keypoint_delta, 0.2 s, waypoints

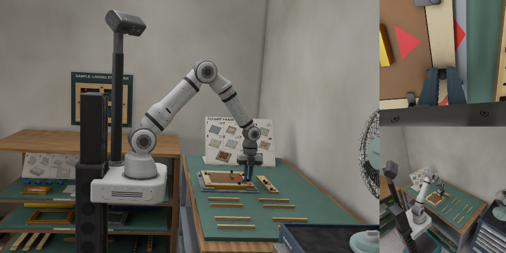R 308 508 1662, 0 100 0, 100 0 7, 10. Base. Camera 567, 1 16 99, 100 -5 0

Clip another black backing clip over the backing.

R500501500487501499513500501 B500500500
